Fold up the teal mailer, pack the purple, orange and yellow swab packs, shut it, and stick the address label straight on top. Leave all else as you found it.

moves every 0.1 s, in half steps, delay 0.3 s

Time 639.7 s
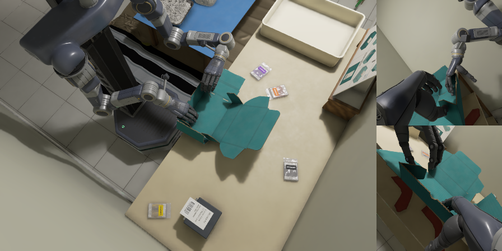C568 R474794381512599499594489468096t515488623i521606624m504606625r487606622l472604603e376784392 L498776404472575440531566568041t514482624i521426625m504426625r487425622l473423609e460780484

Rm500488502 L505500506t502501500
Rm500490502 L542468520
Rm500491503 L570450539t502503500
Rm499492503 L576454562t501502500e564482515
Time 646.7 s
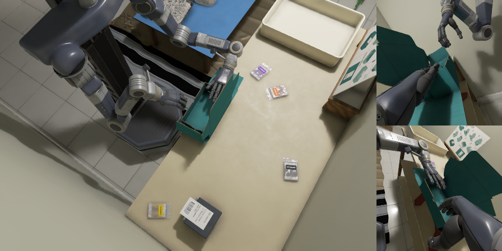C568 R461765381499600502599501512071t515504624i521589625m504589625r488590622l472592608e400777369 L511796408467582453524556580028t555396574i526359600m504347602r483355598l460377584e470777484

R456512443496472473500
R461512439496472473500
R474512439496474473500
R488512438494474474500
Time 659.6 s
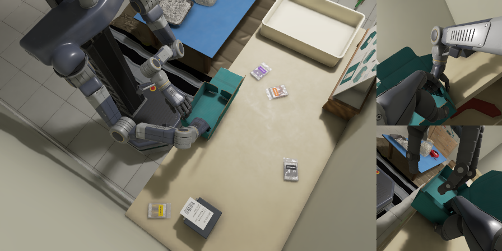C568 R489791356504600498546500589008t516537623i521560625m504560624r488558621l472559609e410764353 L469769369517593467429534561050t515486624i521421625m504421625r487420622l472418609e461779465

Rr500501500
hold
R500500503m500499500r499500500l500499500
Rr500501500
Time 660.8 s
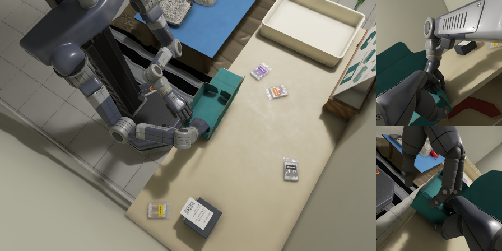C568 R489791355504600498546500589007t516537624i521559625m504559625r487559621l472556609e410764352 L470777366517593467429535561050t515486624i521421625m505421624r487420622l472418609e458780468

L503562503m499504503
L503560503
Lm499505506
Lm498506507
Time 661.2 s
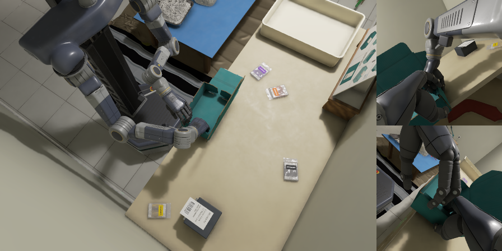C568 R489791356505600497547500588008t515536624i521559626m504559625r487558622l472556609e410764352 L469779366521591463431540560052t515486624i521421625m505417620r487420622l472418609e455781471

Lm498508507
Lm498508508
Lm498510508
Rt503509498r500499500l501499500 Lm499512507
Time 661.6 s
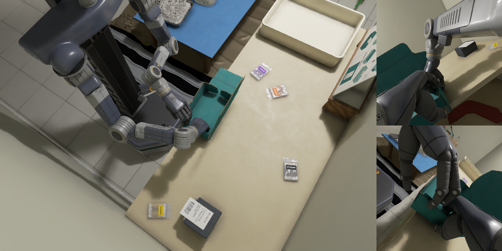C568 R489791355505600497547500588008t515536624i521559626m504559625r487558622l472556609e410764352 L469779366522590462432542560052t515486624i521421625m505416620r487420622l472418609e454782472

L504558502m499511507
Lm499512507
L504566502m499513506
L504570502m499513505
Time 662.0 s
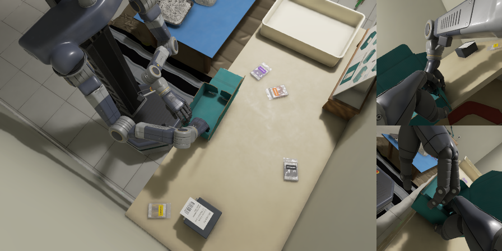C568 R489791356505600497547500588008t514536624i521559626m504559625r487558622l472556610e410764352 L469778366523590462432543560052t515486624i521421625m504417623r487420622l472418609e454782472

Rt505509497m500499500 Lm499513504
Lm499514504
Lm499515503
Lm499515503
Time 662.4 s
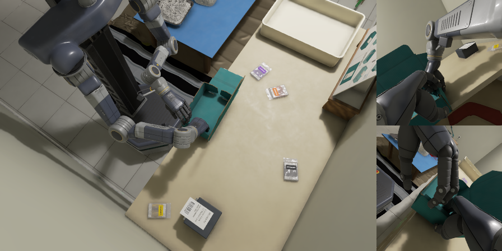C568 R488791356505600497547500588008t514536624i521559625m504559625r487558622l473556610e410764352 L469778366524589461432544559052t515486624i521421625m504417626r487420622l472418609e454782473

Lm499516503
hold
Lm499516502
Lm499517502
Rt504516494i500493497m500497498r500498499 L506562501
Rt505529486i499486494m500493496r501496499 L506540501
Rt507540477i499479491m500490495r501495498l500499499 L507522499m499518501
Rt507539477l500498499 L506508501m499516500
R504502502r500495498 L503504503
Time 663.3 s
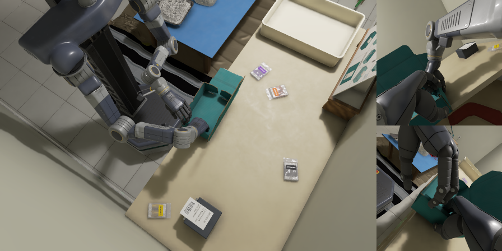C568 R488791356505600497547500588007t516537624i521559625m504558625r487558622l473556610e410764352 L469778366524589461432544559051t515486624i521421625m504418626r487420622l472418609e454782472

R504502502i495479491m501490496 L499504506m500513497
R503504500i494479490 Lm501512496
R503504500r501495498
Lm501505498
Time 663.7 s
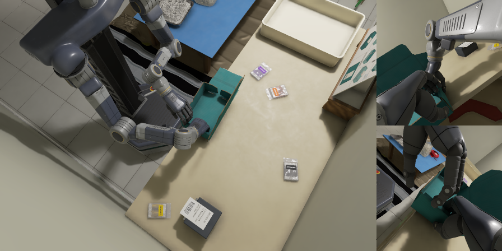C568 R489791355504600498546500589003t518539623i525557625m504557624r488557621l473556609e410764352 L470776365519592466430537561047t515486624i521421625m503426629r487420622l472418609e458780468

Rt502538477i491478489l501498499 Lm501502499
Lm501500498
Lm501499499
Lm500498499
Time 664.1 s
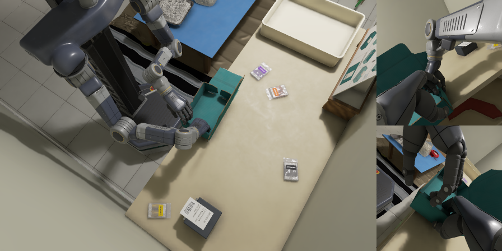C568 R489791355505600498546500589003t520539623i528557625m504556625r488556621l473555609e411764352 L470776366518593467429535561044t515486624i521421625m503433626r487420622l472418609e458780467

Rt502533482i496480491m501492496l502500500 L500510503m500496500
Rt500526488i496484493m500494497r500497499 L500520503m500493500
Rt499520492i494487495m500496498r500498499l501501500 L500530503m500491501
R500506503t497516493i492489495m500497498l500501500 L500538503m500489502
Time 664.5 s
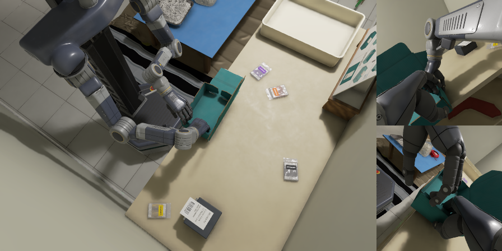C568 R489791355504600498546500589003t519539623i524557625m504557625r488556621l473555609e411764352 L470776366517593467429535562045t515486624i521421625m504431624r487420622l472418609e458780467

R501508502t498514495i497491497m500497499l500501500 L500546503m500487504
Rt499512496i499493498m500497499r500499500l498501500 L503554503m500487506
Rt499511496i499495498m500498499l498501500 L504558502
Rt500510497 Lm499489509
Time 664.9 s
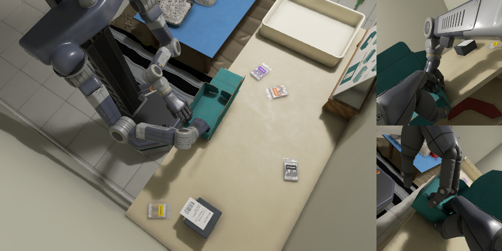C568 R489791355504600498546500589004t517538623i521558625m504557625r488556621l475556609e410764352 L470778366518592466430537561047t515486624i521421625m504427620r487420622l472418609e457781469

Ri500495498
Rt500509497 Lm498490510
Ri500496499
Rt500508497 Lm498489511
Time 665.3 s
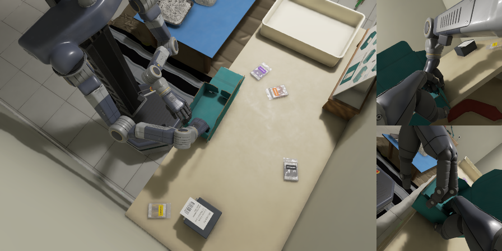C568 R488791355505600497547500589005t516538624i520558625m504558625r487557622l473557609e410764352 L469779366520591463431540560049t515486624i521421625m505423619r487420622l472418609e454781472

Rm500498499 Lm498489510
Lm498490510
hold
Rt501516494i500492497m501496498r501497499 L509544498
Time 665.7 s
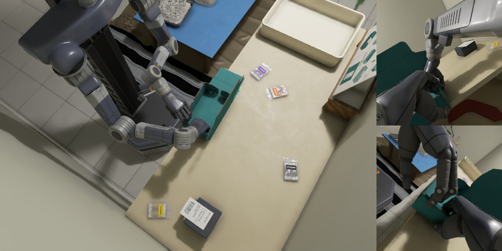C568 R489791355505600497547500589006t516538624i521558626m504558625r487557622l473557609e410764352 L469779366521590463431541560049t515486624i521421625m504424620r487420622l472418609e454782472

Rt503529487i500485494m501493497r501496498 L509518498m499493507e535486467
Rt502519492i500490496m500495498r500497499 L519496510509506511500t500495500i500507500m500503503r500505500l500507500
R506504501500502500500t500502499i499499500m499499500r499500500 L542484546503520503500i500510500m500506500l500510500
Rt499497500i499502500m499501500r500501500l500501500 L557470580496532495500t500495500i500505500m501511497r500505500l500505500
